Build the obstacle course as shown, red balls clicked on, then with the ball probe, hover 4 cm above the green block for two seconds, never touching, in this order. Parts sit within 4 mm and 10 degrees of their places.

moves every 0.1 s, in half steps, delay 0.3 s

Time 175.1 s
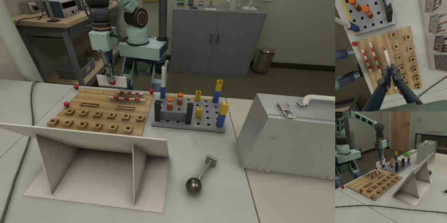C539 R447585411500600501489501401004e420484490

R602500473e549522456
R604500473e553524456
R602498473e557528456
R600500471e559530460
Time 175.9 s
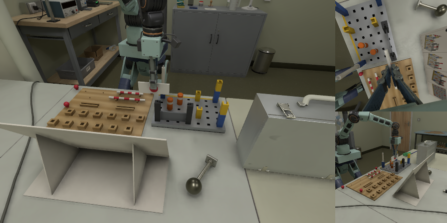C539 R491585399500600501490501400004e441494470

R545504487
R526512492
R510516497
R500514500
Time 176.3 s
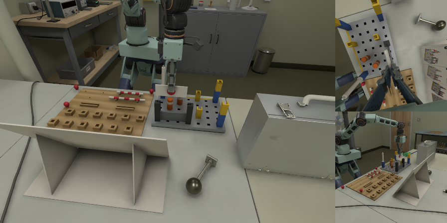C539 R507585395500600500490500400004e453501464

R498510500
hold
hold
hold
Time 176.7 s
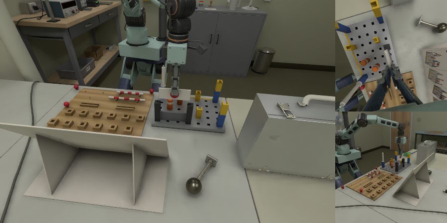C539 R509588394500600500490500400004e456503463

R500502500
R500506498502500500500
R500510498
R500512498
R500512500
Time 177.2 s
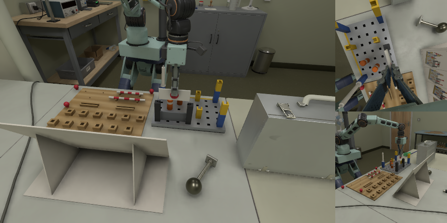C539 R509589394500600500490500400004e455503463

R500512500
R500510500
R502510500
R500512500
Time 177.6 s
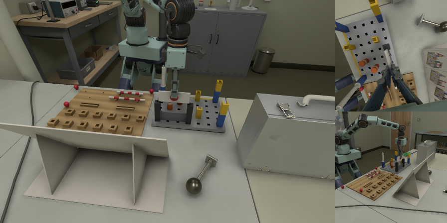C539 R509592394500600501490501400004e456504462

R500512500
R500510500
R500506500
hold
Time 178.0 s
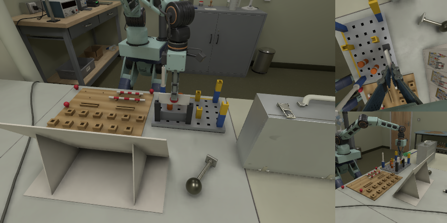C539 R509594394500600501490501400004e456505461

hold
R500504500
R500510500
R500514500
R500514500
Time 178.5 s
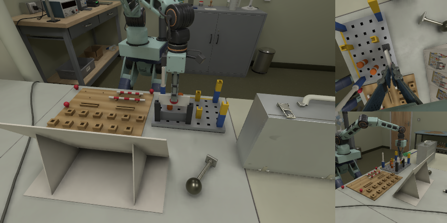C539 R509595394500600501490501400004e456506461

R500514500
R500514500
R500514500
R500514500
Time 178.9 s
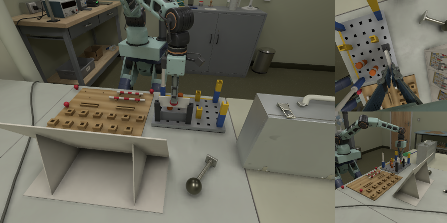C539 R509598394500600501490501400004e456507460

R500514500
R500514500
R500512502
R500512502
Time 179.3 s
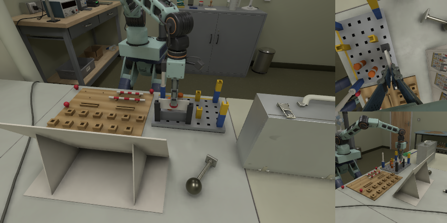C539 R509601394500600501490501400004e456508460

R500510500
R500508500
hold
hold
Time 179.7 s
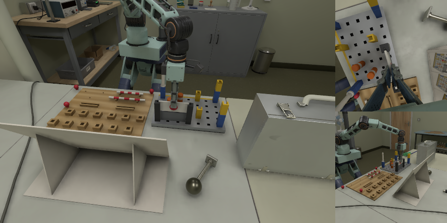C539 R509603394500600501490501400004e456508459

hold
R500500500500500500514
R500500500500500500510
hold
hold
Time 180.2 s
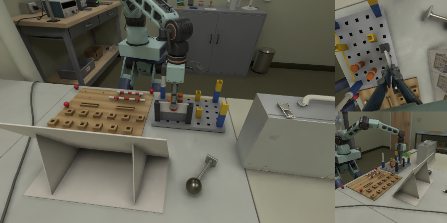C539 R509604394500600501490501400004e456509459

R500494500
R500484500
R498470502
R490454507
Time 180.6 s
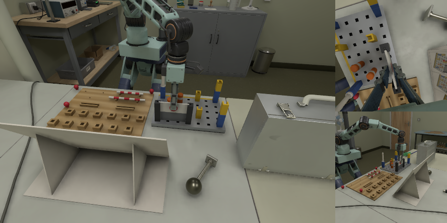C539 R509605394500600501490501400016e456509459

R471448520
R444456536e446450534
R425470549
R418482556502502500500
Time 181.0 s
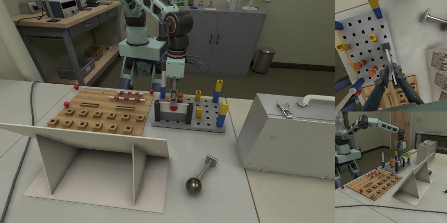C539 R508598395500600501490501400016e455506461

R416490560502502500504
R414494560
R414498560502500500507
R414504558e452464558
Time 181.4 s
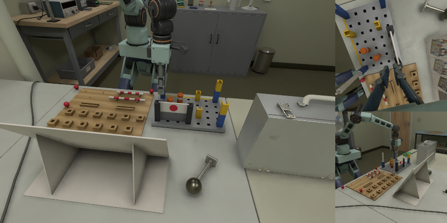C539 R494591404500600500490500401016e442493471

R414512558502502502500e456470555
R416520558
R422534554
R429548549
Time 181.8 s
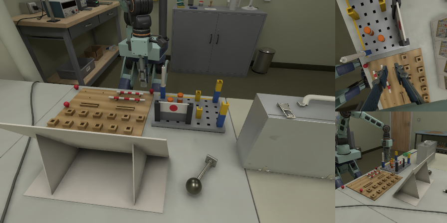C539 R478590416501600500489500401026e431483484

R443560538
R460566529
R477562516
R489554509
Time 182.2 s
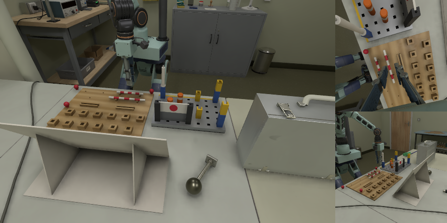C539 R458598429500600500489500401026e424479494

R494540504
R498528500
R500518498
R500512500
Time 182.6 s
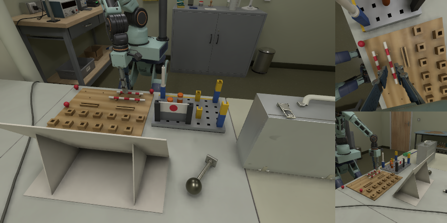C539 R452611433500600501489501401026e421482491

R500506500
hold
hold
hold
